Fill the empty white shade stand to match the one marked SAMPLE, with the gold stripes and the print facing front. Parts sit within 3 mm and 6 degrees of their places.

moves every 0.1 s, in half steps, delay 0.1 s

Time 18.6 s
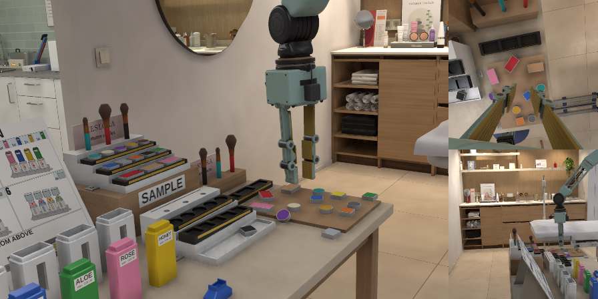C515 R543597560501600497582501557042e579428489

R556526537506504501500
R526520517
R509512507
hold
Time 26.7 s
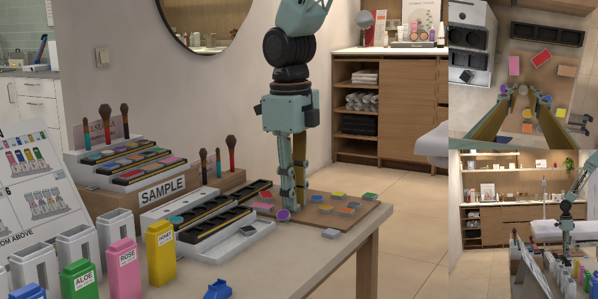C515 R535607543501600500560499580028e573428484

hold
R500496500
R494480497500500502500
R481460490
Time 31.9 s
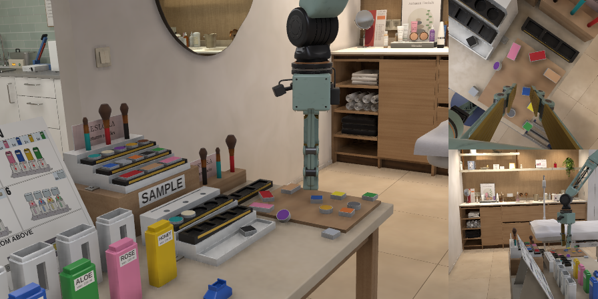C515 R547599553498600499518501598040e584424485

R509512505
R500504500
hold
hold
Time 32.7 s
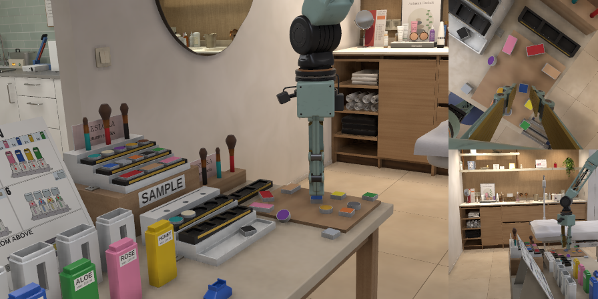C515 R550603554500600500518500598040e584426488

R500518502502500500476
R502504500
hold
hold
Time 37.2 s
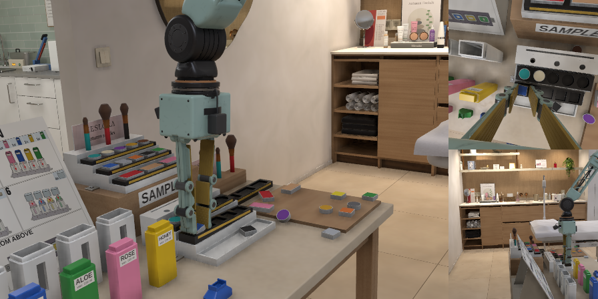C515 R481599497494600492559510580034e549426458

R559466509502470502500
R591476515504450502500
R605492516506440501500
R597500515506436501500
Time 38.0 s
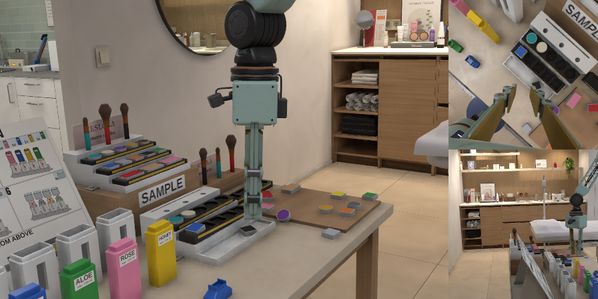C515 R511595502495600495498505600040e568416457

R589510514507436495500
R591514515507438495500
R601516514507438495500
R603520516507440495500
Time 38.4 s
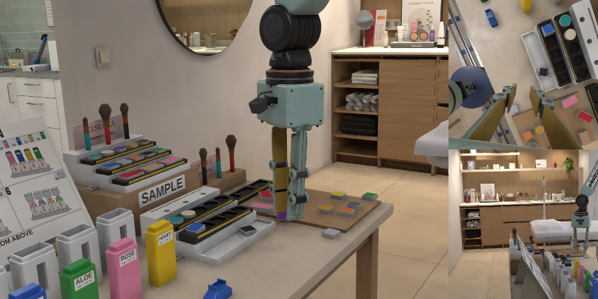C515 R529597505497600498455500589040e576414459

R589528514505458495500
R565530510503478494500
R534524504
R512512501
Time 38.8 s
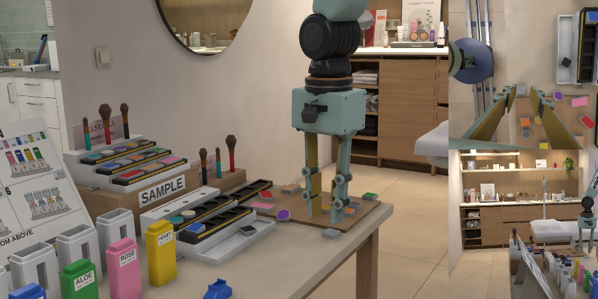C515 R547602508498600500430498571040e582413463

R500504500
hold
hold
R500516500
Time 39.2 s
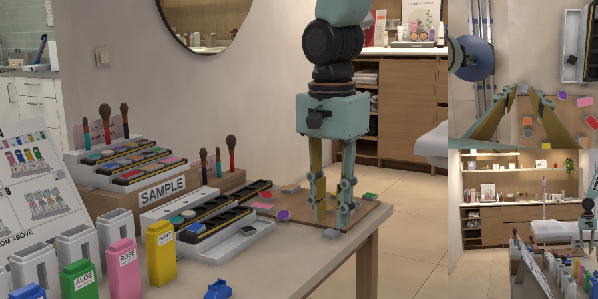C515 R549604508499600501429499571040e581414464

R500532500
R498532502
R500518500500500500476
R500506500500500500500
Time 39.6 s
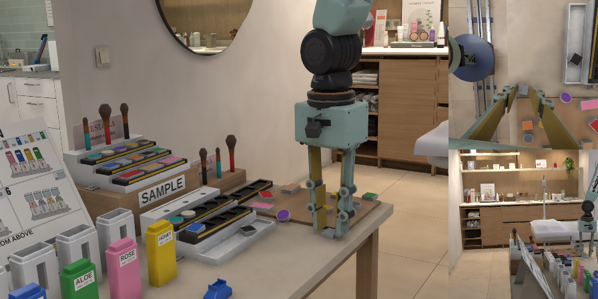C515 R548608508500600500429500571040e578417468

hold
R500500500
R498498500
R490484499500506500500
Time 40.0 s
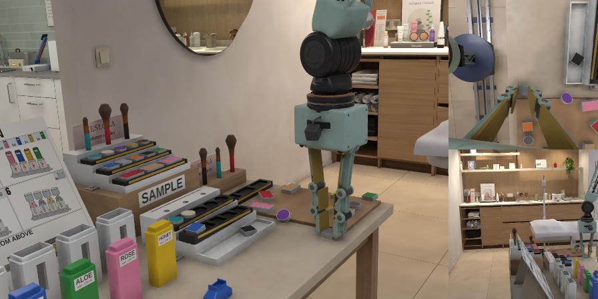C515 R548609508500600500429500571027e578417469

R476468499500514502500
R448460496498532502500
R424462497498548504500
R414472496495556505500
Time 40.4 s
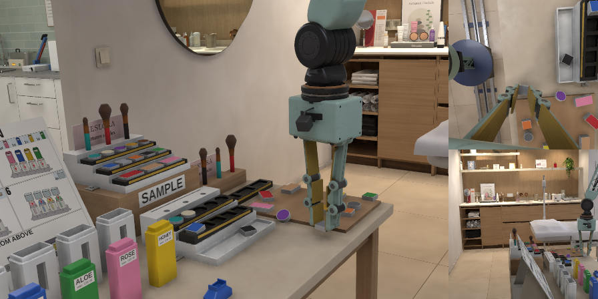C515 R543604508499600501438499578027e578415464

R418478496495558507500
R422484495495558509500
R424486495495558509500
R426486495495560509500
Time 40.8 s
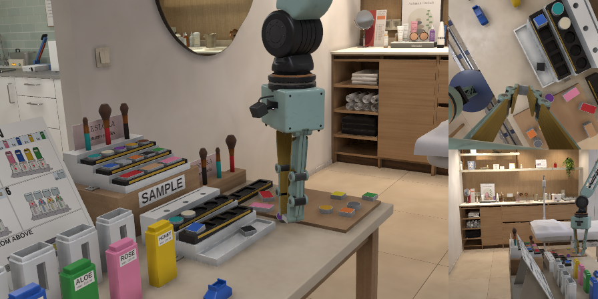C515 R527599507497600499474500597027e573415460

R426486497495560507500
R424488495493558507500
R422488497493558507500
R416490496493558507500
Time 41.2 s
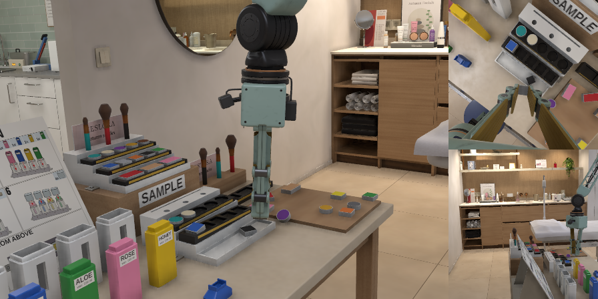C515 R511596506493600498516503599027e568416459

R412492496493556507500
R416498494493546507500
R428504496495534507500
R450510498497518506500
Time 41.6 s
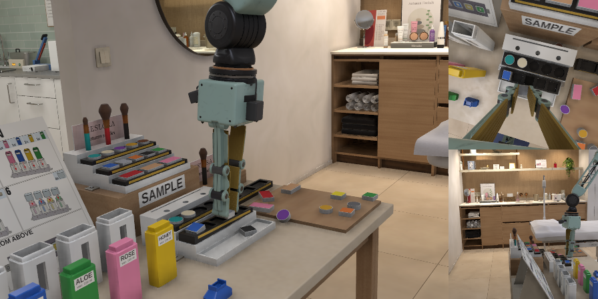C515 R494594505490599497552508585027e561420458

R472516499
R488512501
hold
hold
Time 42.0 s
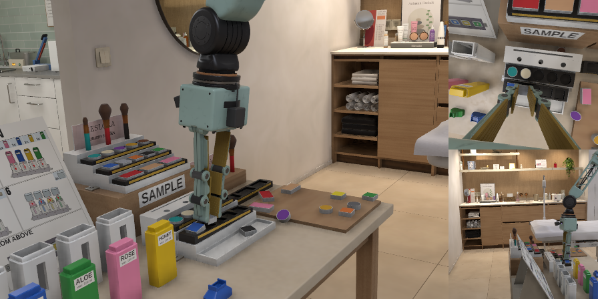C515 R487596504488599497559510580027e557422459

hold
R500508500
R500514500
R500516500
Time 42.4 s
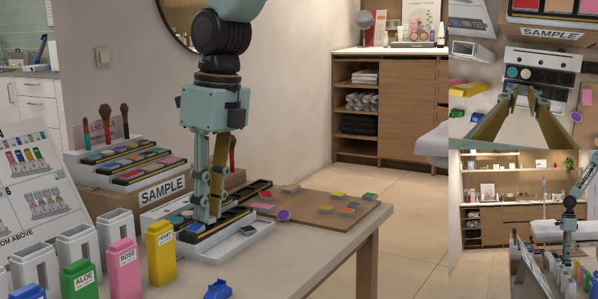C515 R487597504487599497559510580027e557422459

R500512500
R502512500
R504514500498500500500
R502516500493498495500
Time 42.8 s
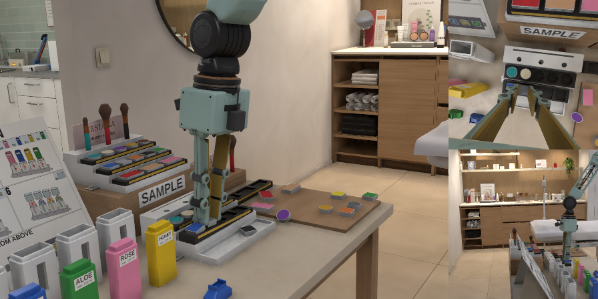C515 R487598504488599497559510580027e556423459

R500520502489498487510
R498520502491500487507
hold
hold
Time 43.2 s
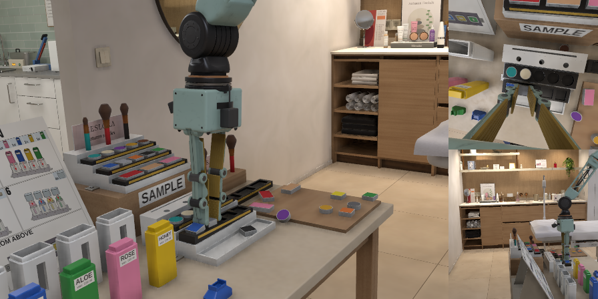C515 R487598505495599491559510580029e553426463

hold
hold
hold
hold
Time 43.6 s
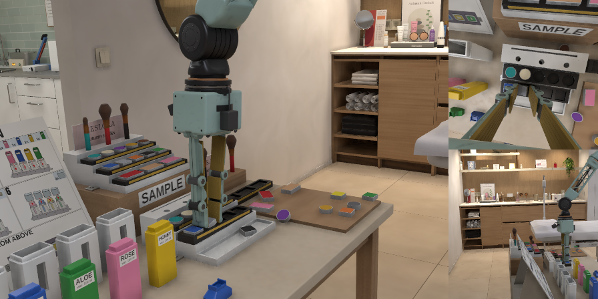C515 R487599505494599492559510580034e552426463

hold
hold
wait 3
R506488501498502500500
R518468504498508500500
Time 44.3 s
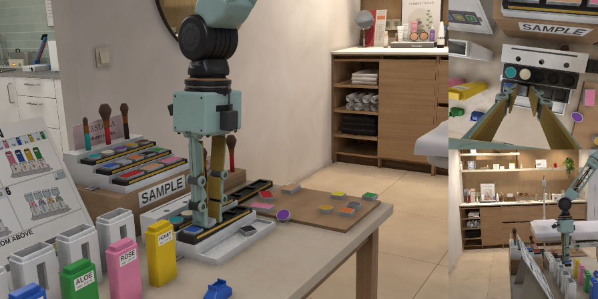C515 R487599505494600492559510580034e552426463

R550456518500524498500
R583458530500544496500
R600476536499554494500
R601490534499558492500
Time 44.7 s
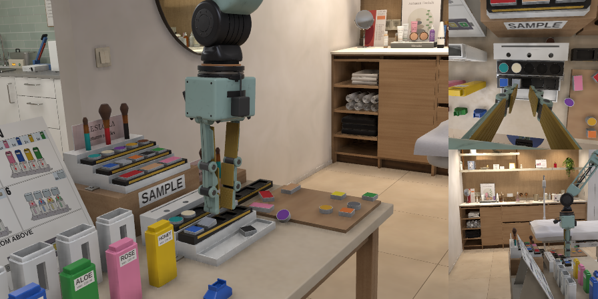C515 R496592508494600493572509569034e561421461

R595502531499558492500
R591502531501558492500
R589506531501556490500
R587510530501556490500
